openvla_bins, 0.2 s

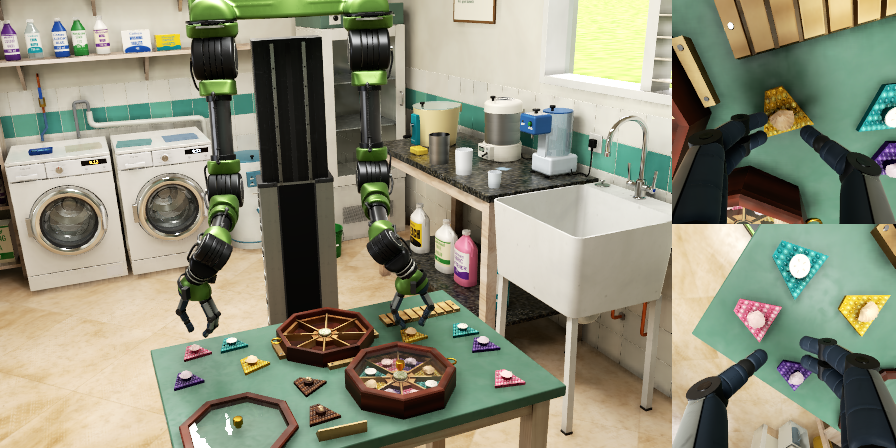R -358 273 1775, 4 94 33, 92 9 -38, 35, tips 0 -27 145, 12 25 147, -12 25 147. L 209 268 1866, 4 94 33, 100 -5 1, 35, tips 0 27 145, 12 -26 147, -12 -26 147. Base. Camera 1747, -4 -94 -33

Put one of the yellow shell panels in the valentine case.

128 128 128 128 128 128 73 128 128 128 128 128 128 128 128 128 129 134 130 128 128 128 70 128 128 128 128 129 128 128 129 128 128 128 128
